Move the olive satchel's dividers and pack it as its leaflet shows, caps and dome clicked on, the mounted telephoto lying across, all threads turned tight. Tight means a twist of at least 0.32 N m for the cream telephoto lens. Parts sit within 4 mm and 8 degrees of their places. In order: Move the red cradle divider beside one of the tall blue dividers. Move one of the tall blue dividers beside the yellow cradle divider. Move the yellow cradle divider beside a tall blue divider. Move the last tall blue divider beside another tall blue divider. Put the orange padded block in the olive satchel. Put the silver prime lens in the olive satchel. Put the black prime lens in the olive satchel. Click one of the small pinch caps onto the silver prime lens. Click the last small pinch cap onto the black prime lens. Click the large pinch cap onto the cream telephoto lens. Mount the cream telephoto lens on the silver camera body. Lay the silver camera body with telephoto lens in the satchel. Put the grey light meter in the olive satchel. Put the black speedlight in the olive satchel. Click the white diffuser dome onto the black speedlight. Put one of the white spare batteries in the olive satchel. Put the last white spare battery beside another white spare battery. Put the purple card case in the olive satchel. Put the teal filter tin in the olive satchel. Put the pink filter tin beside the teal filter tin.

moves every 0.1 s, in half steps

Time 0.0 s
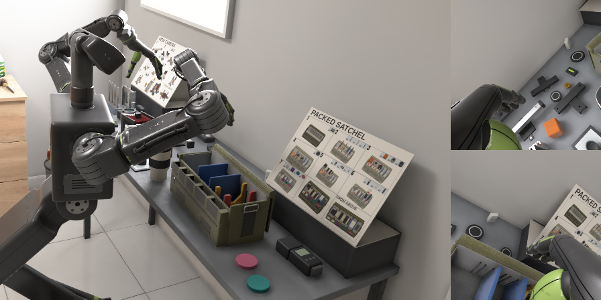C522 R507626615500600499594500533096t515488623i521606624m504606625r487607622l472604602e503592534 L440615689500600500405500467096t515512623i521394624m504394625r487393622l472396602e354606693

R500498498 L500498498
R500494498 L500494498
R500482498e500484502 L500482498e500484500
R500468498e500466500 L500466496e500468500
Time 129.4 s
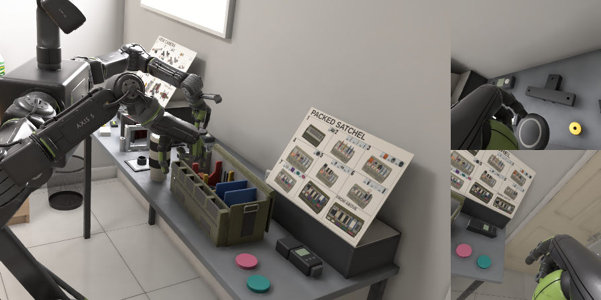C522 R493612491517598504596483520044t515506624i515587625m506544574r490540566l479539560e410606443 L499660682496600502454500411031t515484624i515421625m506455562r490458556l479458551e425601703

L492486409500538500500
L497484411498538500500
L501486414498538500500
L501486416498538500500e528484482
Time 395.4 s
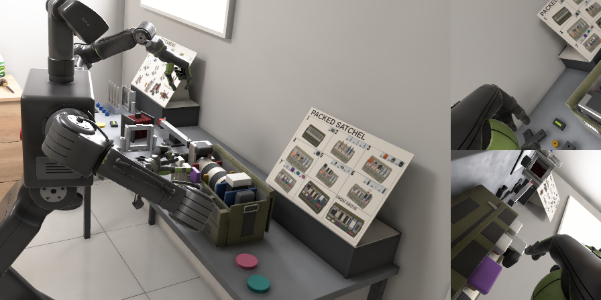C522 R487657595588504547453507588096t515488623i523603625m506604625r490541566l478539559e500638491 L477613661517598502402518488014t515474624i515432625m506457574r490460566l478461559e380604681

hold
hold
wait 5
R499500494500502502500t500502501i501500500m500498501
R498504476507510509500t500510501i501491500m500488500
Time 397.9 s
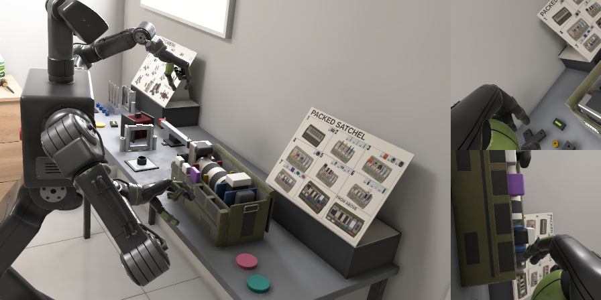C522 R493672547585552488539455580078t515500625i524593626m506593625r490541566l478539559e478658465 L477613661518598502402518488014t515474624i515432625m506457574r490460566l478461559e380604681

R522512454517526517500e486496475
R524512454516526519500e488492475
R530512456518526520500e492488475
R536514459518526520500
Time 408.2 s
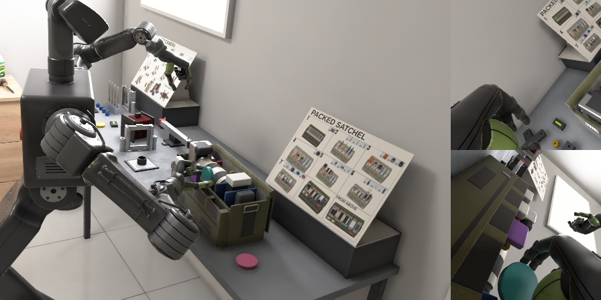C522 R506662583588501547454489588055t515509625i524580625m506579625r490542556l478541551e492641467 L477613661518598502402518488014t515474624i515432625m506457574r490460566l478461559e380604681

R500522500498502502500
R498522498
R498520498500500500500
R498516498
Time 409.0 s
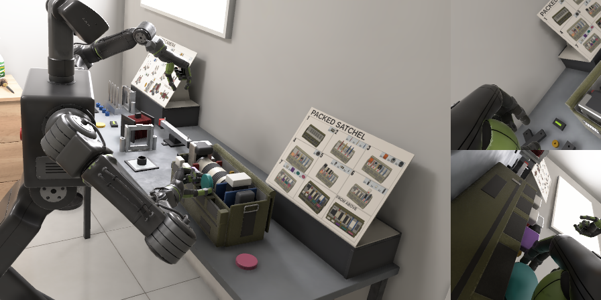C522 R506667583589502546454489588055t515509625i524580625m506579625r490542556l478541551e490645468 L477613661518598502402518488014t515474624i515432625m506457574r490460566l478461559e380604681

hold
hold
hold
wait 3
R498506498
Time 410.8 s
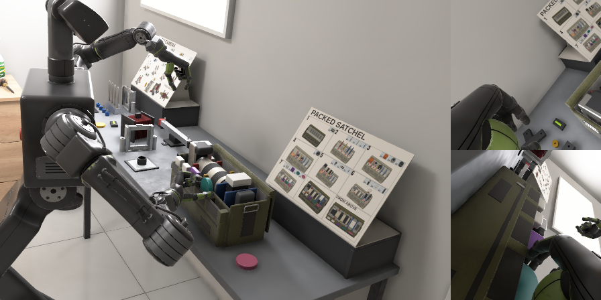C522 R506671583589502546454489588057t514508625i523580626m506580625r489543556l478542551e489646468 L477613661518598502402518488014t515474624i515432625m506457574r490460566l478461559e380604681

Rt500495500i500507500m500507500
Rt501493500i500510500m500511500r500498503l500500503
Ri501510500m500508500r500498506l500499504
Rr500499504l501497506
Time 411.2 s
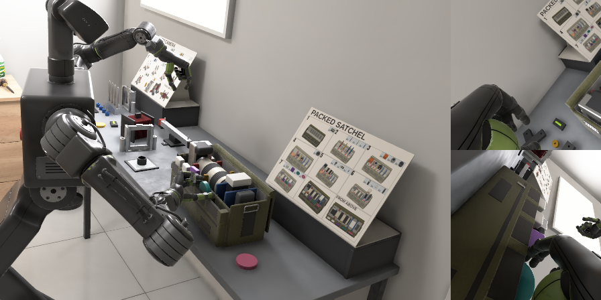C522 R506671583589502546454489588070t514503625i523588626m506587626r490541558l478542552e489646468 L477613661518598502402518488014t515474624i515432625m506457574r490460566l478461559e380604681

R498496498t502498500i501502500m500502500r500499507l501497506
R498484498t502508500i500495500m500497499r500500504l501498504
R498468498t502516500i499491500m500493499r501500500l501500499e510482499
R500454498t501521500i499489500m500491499e514474497
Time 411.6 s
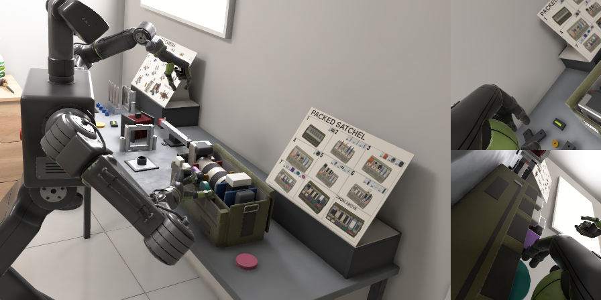C522 R506668583589502546454489588063t515508625i524588626m506585625r490540564l479539558e490645468 L477613661517598502402518488014t515474624i515432625m506457574r490460566l478461559e380604681

R498448496t500496500i500502500m500504501r500500502l500500501e514472495
R498444496r500500502l500500502
R498448498 L498496496
R498468498r500500501l500500501
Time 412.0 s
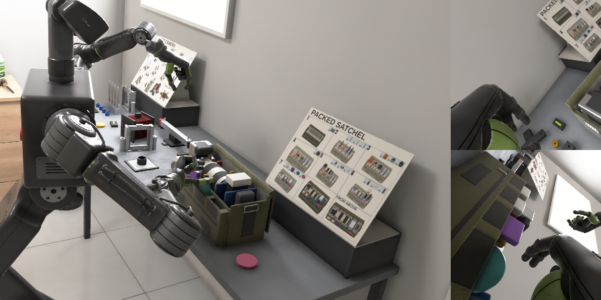C522 R506657583589502546454489588068t515506625i524589626m506588626r490540565l479539559e493639467 L477613661518598502402518488014t515474624i515432625m506457574r490460566l478461559e380604681

hold
hold
R498496498t500498500i500502500m500503500
R499480492502504504500t500496500i500504500m500505500
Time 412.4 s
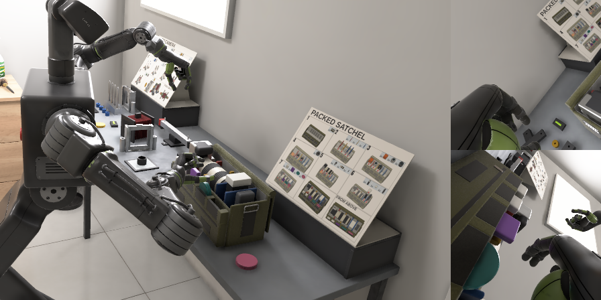C522 R506655582589502546455489588072t515503625i524590626m506590626r490540566l478539559e493638467 L477613661517598502402518488014t515474624i515432625m506457574r490460566l478461559e380604681

R501464486505508508500
R502472476509516515500
R503488468512522521500
R503502464514524525500e490516495
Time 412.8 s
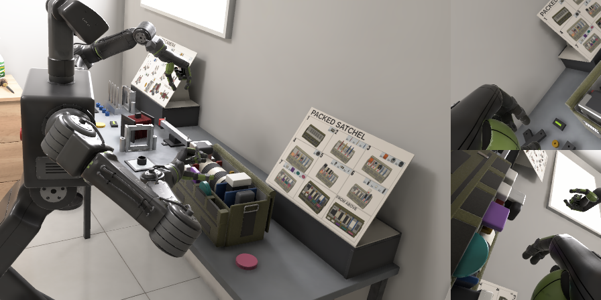C522 R507651577593511535468477592078t515500625i524593626m506594626r490540566l478539559e492638466 L477613661518598502402518488014t515474624i515432625m506457574r490460566l478461559e380604681

R505506464516524525500
R503508464514524523500
R503506464514524523500
R507506466514524523500
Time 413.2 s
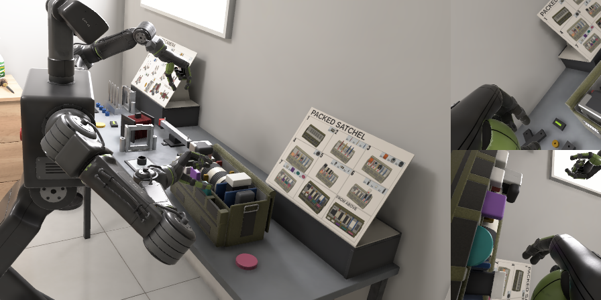C522 R509654569595526520490464593078t515500625i524593626m506594626r490540566l478539559e490643465 L477613661517598502402518488014t515474624i515432625m506457574r490460566l478461559e380604681

R509506467514524525500
R509506467514524525500
R513506467514524523500
R515508469514524523500e496508504
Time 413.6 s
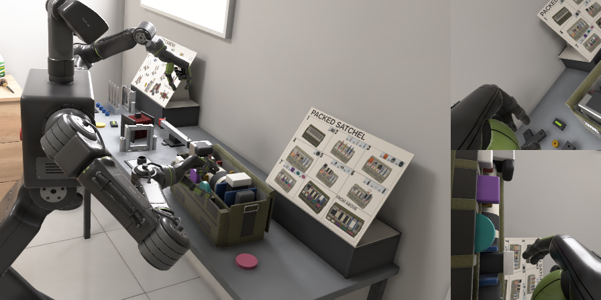C522 R511656562591542507514455588078t515500625i524593626m506594626r490540566l478539559e487646464 L477613661518598502402518488014t515474624i515432625m506457574r490460566l478461559e380604681

R515506469514526525500e499504506
R515506469514526525500
R514506471514524525500
R516506471514524523500
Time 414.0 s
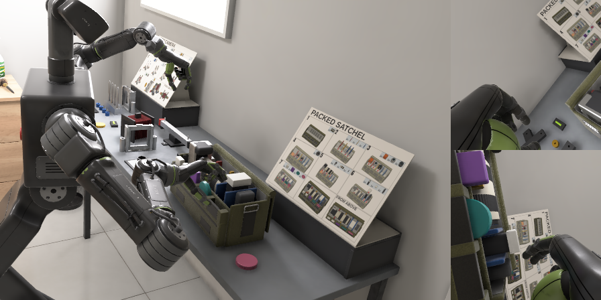C522 R515658556581558496539451578078t515500625i524593626m506594626r490540566l478539559e487647465 L477613661517598502402518488014t515474624i515432625m506457574r490460566l478461559e380604681

R519506469514524523500
R520508472514524525500
R524506472514524525500
R526506474514524523500
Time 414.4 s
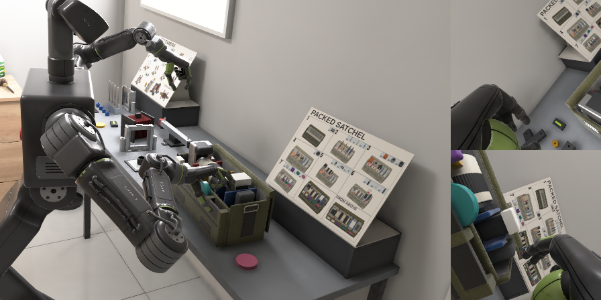C522 R519661550567573489561453564078t515500625i524593626m506594626r490540566l478539559e486648464 L477613661517598502402518488014t515474624i515432625m506457574r490460566l478461559e380604681

R526506474512524523500
R526506474514524525500e506494501
R526506472514524525500e506492499
R526506472514524523500e502494498
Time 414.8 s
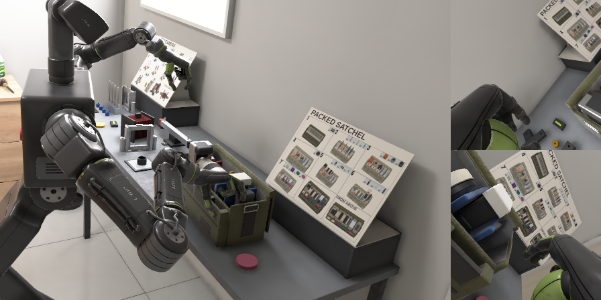C522 R525663545550585487579461547078t515500625i524593626m506594626r490540566l478539559e487647464 L477613661518598502402518488014t515474624i515432625m506457574r490460566l478461559e380604681

R528506474514524523500
R530508474514524525500
R534508477514524525500
R536508479514524523500
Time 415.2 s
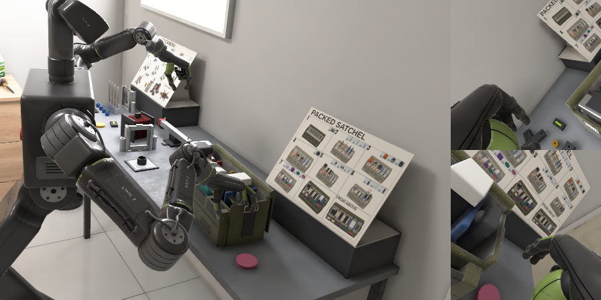C522 R531666540531594489592473528078t515500625i524593626m506594626r490540566l478539559e487647464 L477613661517598502402518488014t515474624i515432625m506457574r490460566l478461559e380604681

R536508479514524523500
R536508477514522525500
R536508477514522525500
R536516477514524523500
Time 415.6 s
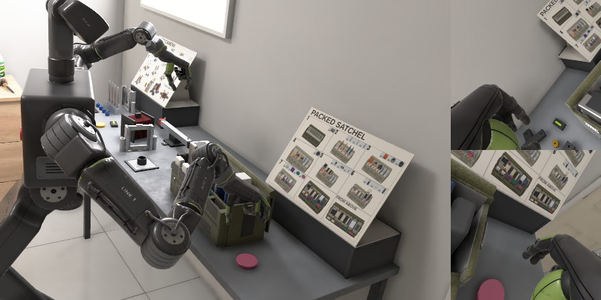C522 R539668536511599495599490509078t515500625i524593626m506594626r490540566l478539559e488646465 L477613661517598502402518488014t515474624i515432625m506457574r490460566l478461559e380604681

R534532479512524521500
R523564484509516515500
R513588491505508508500
R504592494e478526496
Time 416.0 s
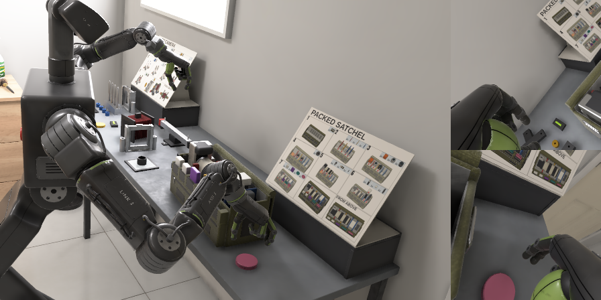C522 R543684533500600500600500498078t515500625i524593626m506594626r490540566l478539559e485650466 L477613661517598502402518488014t515474624i515432625m506457574r490460566l478461559e380604681

R500578498e482520496
R498546498
hold
hold
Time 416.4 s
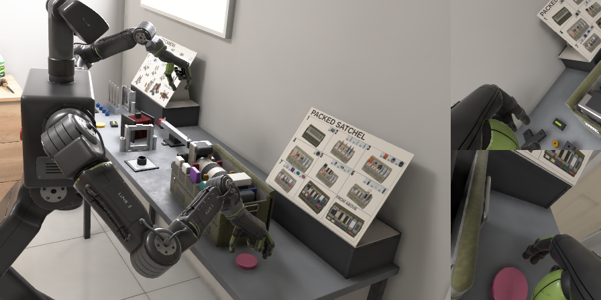C522 R543692533500600500600500498078t515500625i524593626m506594626r490540566l478539559e483653466 L477613661518598502402518488014t515474624i515432625m506457574r490460566l478461559e380604681

hold
R496516500
R496532502500502500500
R496534500
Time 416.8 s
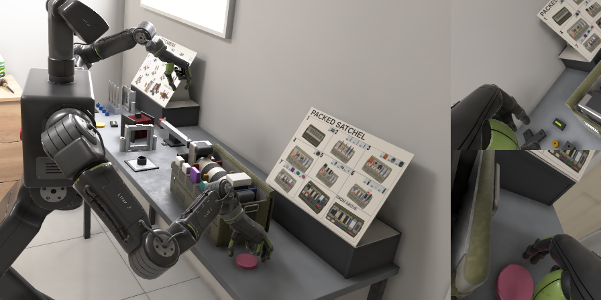C522 R543697534500600500600500497078t515500625i524593626m506594626r490540566l478539559e482655466 L477613661518598502402518488014t515474624i515432625m506457574r490460566l478461559e380604681

R498526500
R498516500
R498504498
hold
hold
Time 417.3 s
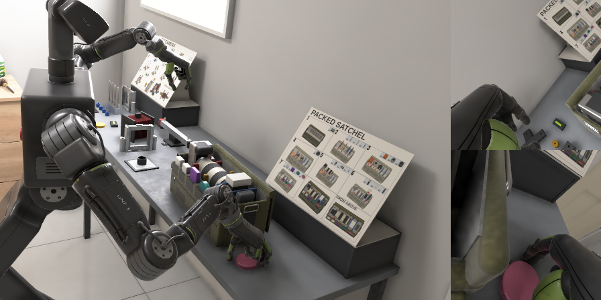C522 R543700534500600500600500497078t515500625i524593626m506594626r490540566l478539559e481656467 L477613661517598502402518488014t515474624i515432625m506457574r490460566l478461559e380604681

Rt500503500i500496500m500495500
hold
Ri500496500
Rt500503500i500496500m500495500
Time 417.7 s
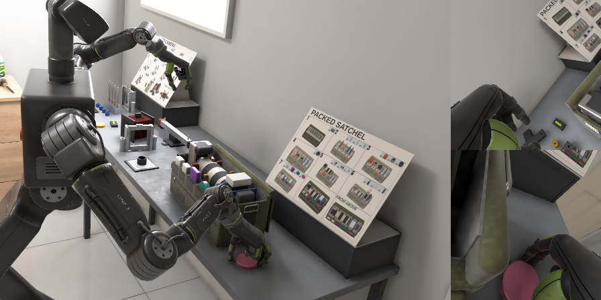C522 R543700534500600500600500497071t516503625i524589626m506589626r490540566l478539559e481656467 L477613661517598502402518488014t515474624i515432625m506457574r490460566l478461559e380604681

Ri500496500m500495500
Rt499503500i500496500m500495500
Rt499503500i500496500m500495500
Ri500496500m500495500
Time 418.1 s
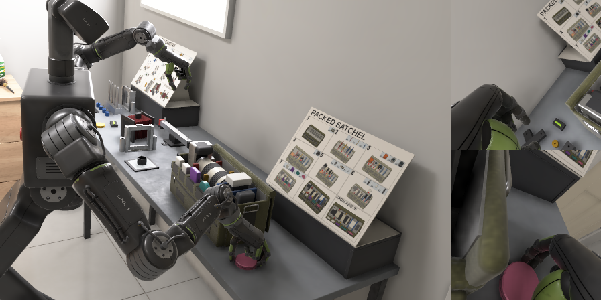C522 R543700534500600500600500497061t515506625i524584626m506583626r490540566l478539559e481656467 L477613661517598502402518488014t515474624i515432625m506457574r490460566l478461559e380604681

Rt500503500i500496500m500495500
Ri500495500m501494500
Rt500498500i500495500m501499500
Ri500495500
Rt500505500i500499500m500497499
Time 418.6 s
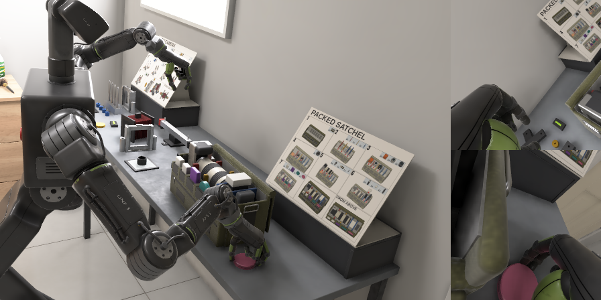C522 R543699534500600500600500497059t515505625i524579626m507579626r490540566l478539559e481656467 L477613661517598502402518488014t515474624i515432625m506457574r490460566l478461559e380604681

Rt501515499i500497499m499493498r500500498l501500498
Rt502523498i499494499m499490497r500500497
Ri499492498m500490497l501501497
Rt501521498i499489499m500487498r500500497
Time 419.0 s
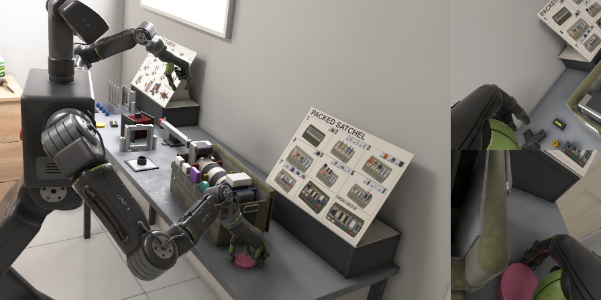C522 R543700534500600500600500497055t515509625i524579625m506578625r490540563l479539557e481656467 L477613661517598502402518488014t515474624i515432625m506457574r490460566l478461559e380604681

Rr500500497l501500498
Rl500500498
Rm500488497r500500497l500500498
hold
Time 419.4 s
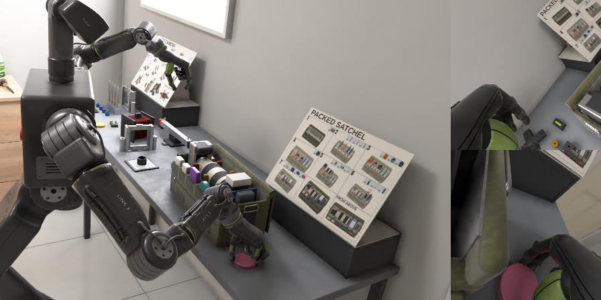C522 R543699534500600500600500497054t515508625i524578626m506578626r490540560l479540554e481656467 L477613661517598502402518488014t515474624i515432625m506457574r490460566l478461559e380604681

R498484498t500522498r500501497l500501498
R498458498
R500430498
R500408498r499501498l500501498
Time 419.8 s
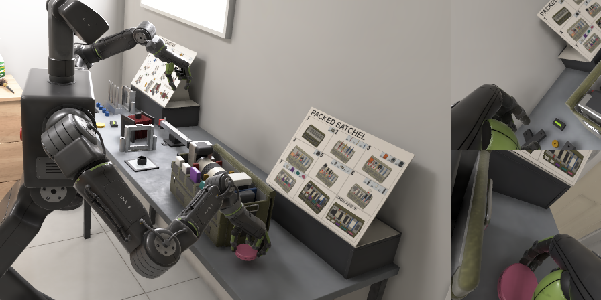C522 R543689534500600500600500497054t515508625i524578626m506578626r490541557l479541553e483654466 L477613661517598502402518488014t515474624i515432625m506457574r490460566l478461559e380604681

R498396498e530462501
R498390498
R494398497498496498500r500502499
R488412501497490492500
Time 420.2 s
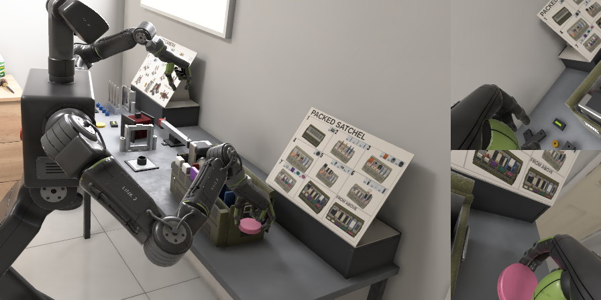C522 R542667534502600499600498499054t515508625i524578626m506578626r490543556l478542551e489646467 L477613661517598502402518488014t515474624i515432625m506457574r490460566l478461559e380604681

R480440504491486485500
R471472506488480479500
R467492507486476477500
R465498507486476475500
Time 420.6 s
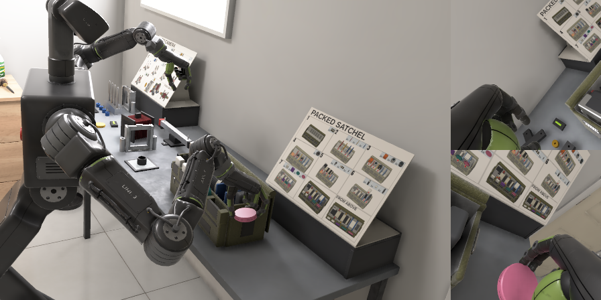C522 R537661536519598492597483516054t515508625i524578626m506578626r490543555l478542551e489644465 L477613661517598502402518488014t515474624i515432625m506457574r490460566l478461559e380604681

R467500507486476475500
R467500505488476475500
R467498507488476475500
R469498507486476475500
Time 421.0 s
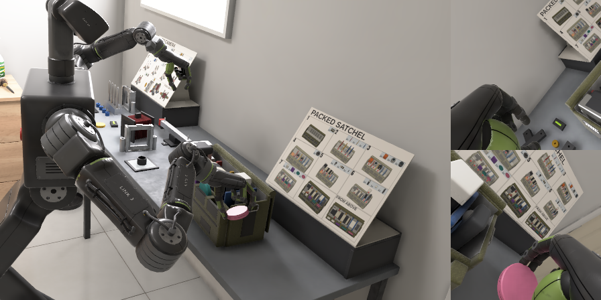C522 R530661537539591488588467535054t515508625i524578626m506578626r490543555l478542551e486645461 L477613661517598502402518488014t515474624i515432625m506457574r490460566l478461559e380604681

R471498510486478475500
R475500512486476477500
R477500510486476477500e491496483
R477500510486476475500e492494481
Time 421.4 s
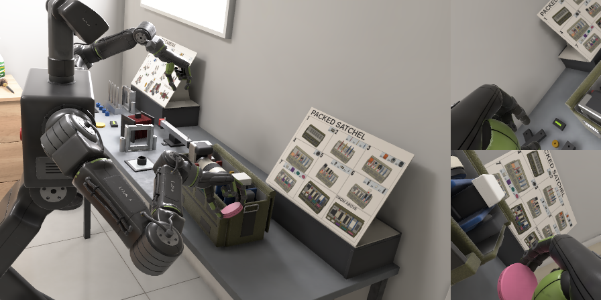C522 R526661540558581487573457553054t515508625i524578626m506578626r490543555l478542551e484645458 L477613661517598502402518488014t515474624i515432625m506457574r490460566l478461559e380604681

R475500510488476475500
R475500510488476475500
R477500510486476475500
R479500510486476475500
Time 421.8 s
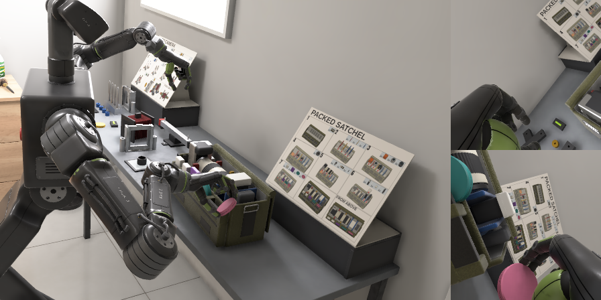C522 R522661543574567491553451570054t515508625i524578626m506578626r490543555l478542551e481645454 L477613661517598502402518488014t515474624i515432625m506457574r490460566l478461559e380604681

R483500513486476475500
R485500515486476475500
R487502515486476475500
R487500515488476475500
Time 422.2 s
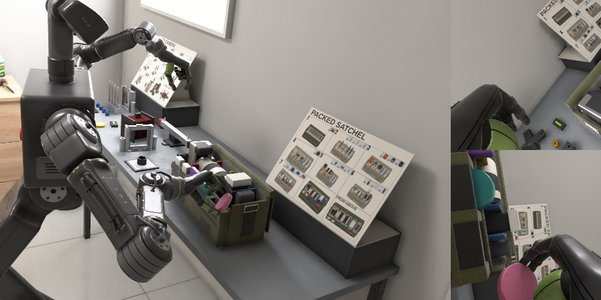C522 R519661547586551500529451582054t515508625i524578626m506578626r490543555l478542551e479644451 L477613661517598502402518488014t515474624i515432625m506457574r490460566l478461559e380604681

R489500515488476475500
R489500515486476475500
R489500515486476475500
R491500515488476477500
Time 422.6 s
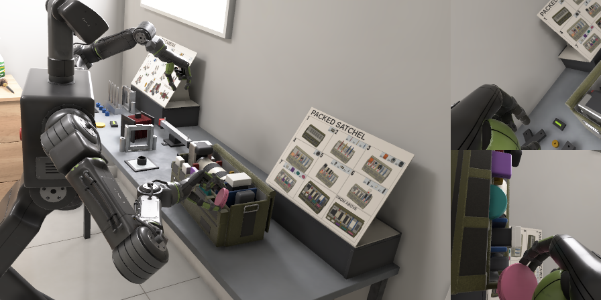C522 R517660551593534512505457590054t515508625i524578626m506578626r490543555l478542551e477643448 L477613661518598502402518488014t515474624i515432625m506457574r490460566l478461559e380604681

R495500516486476477500e501486492
R496498518486476475500e504486496
R498500520486476475500e504488496
R500500520488476475500e504490498
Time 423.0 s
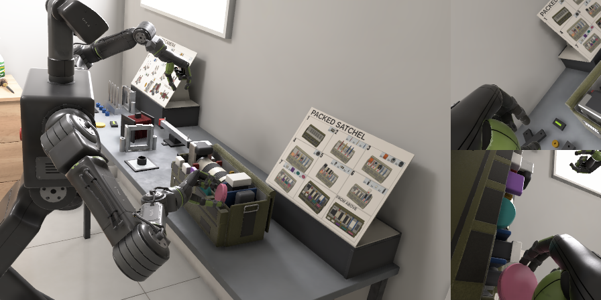C522 R516660556595519526481468593054t515508625i524578626m506578626r490543555l478542551e478641447 L477613661518598502402518488014t515474624i515432625m506457574r490460566l478461559e380604681

R500500520488476475500
R500500520486476475500
R500498520486476475500
R500498520486476475500
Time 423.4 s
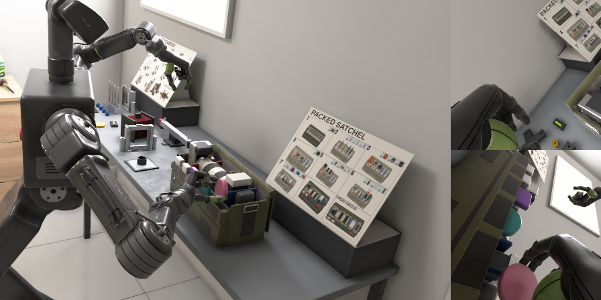C522 R517660561591504541460483590054t515508625i524578626m506578626r490543555l478542551e479639447 L477613661517598502402518488014t515474624i515432625m506457574r490460566l478461559e380604681

R501498514490482481500
R499498506
hold
R498498498500500500500
hold
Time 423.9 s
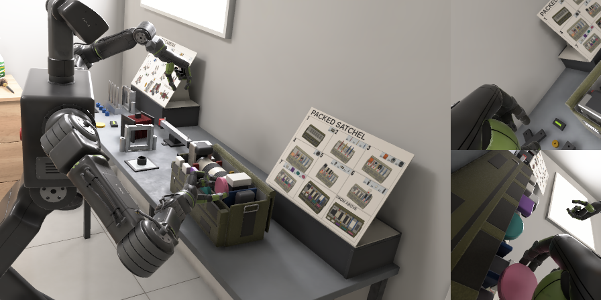C522 R517660563589500546454489588054t515508625i524578626m506578626r490543555l478542551e479638447 L477613661517598502402518488014t515474624i515432625m506457574r490460566l478461559e380604681

R496502498
R494512499500498498500
R494522501
R496526500
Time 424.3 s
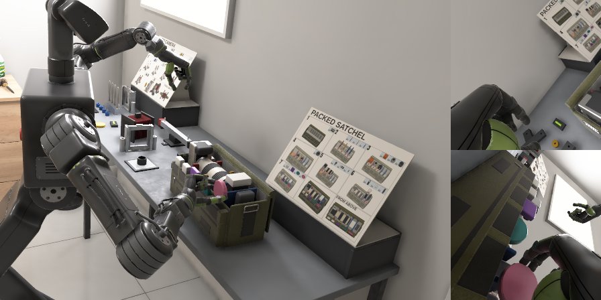C522 R516663564588499547453489588054t515508625i524578626m506578626r490543555l478542551e479640448 L477613661517598502402518488014t515474624i515432625m506457574r490460566l478461559e380604681

R496524498
R498520498
R498514498
hold
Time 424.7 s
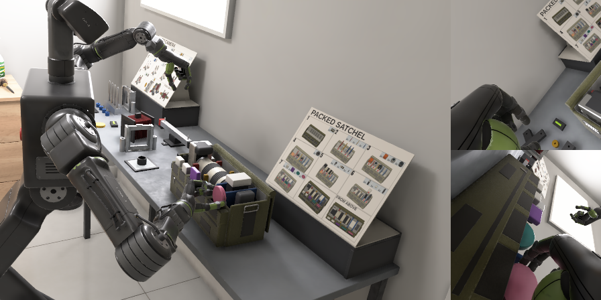C522 R516668564588499547453489588054t515508625i524578626m506578626r490543555l478542551e478642449 L477613661517598502402518488014t515474624i515432625m506457574r490460566l478461559e380604681

hold
hold
R498504498
R498512498
R498516500
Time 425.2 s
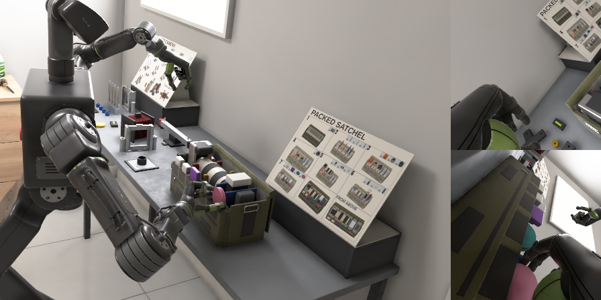C522 R516669564588499547453489588054t515508625i524578626m506578626r490543555l478542551e478643449 L477613661517598502402518488014t515474624i515432625m506457574r490460566l478461559e380604681

R500512500
hold
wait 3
Rt501514499i499493499m500492498
Rt500503500i500498500m500498500
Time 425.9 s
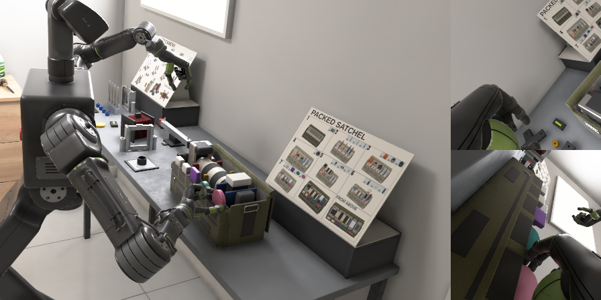C522 R516671564588499547453489588054t515508625i524578626m506578626r490543555l478542551e478644449 L477613661518598502402518488014t515474624i515432625m506457574r490460566l478461559e380604681

Rt500498500i500502500m500502500
Rt500497500i500504500m500504500
Rt500494500i500509500m500509500r500499501l500500501
Rt500493500i500512500m500511500r500498504l500499504
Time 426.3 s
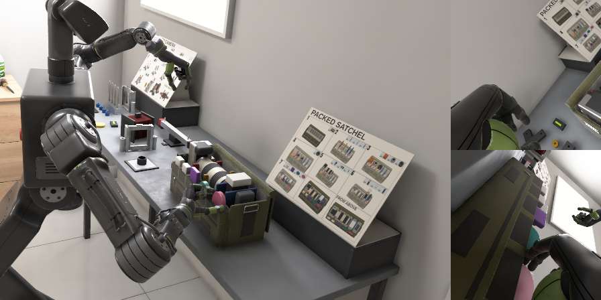C522 R516671564588499547453489588063t514504625i524582626m506582626r490543556l478542551e478644449 L477613661517598502402518488014t515474624i515432625m506457574r490460566l478461559e380604681

Ri500511499m500508499l500499503
Rt501496499i500504499m500503499r500498506l501498505
Rt501502500i500499500r500499507l501498506
Rt501504500r500499506l501499505
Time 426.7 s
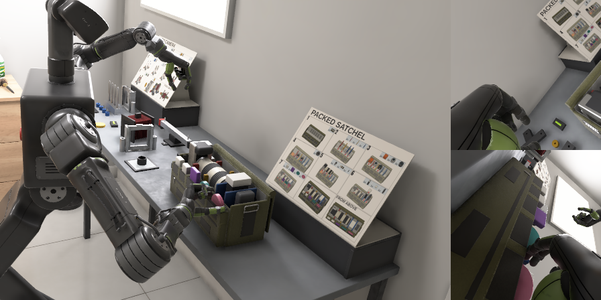C522 R516671564588499547453489588075t514499624i524591625m506589625r490540563l479539557e478644449 L477613661518598502402518488014t515474624i515432625m506457574r490460566l478461559e380604681

Ri500496501m500498500
Rt501511501i500493500m500494500r500500499l500501499
Rt502519500i499490500m500491499r500500497l501500497
Rt501519500m500492499l501500497
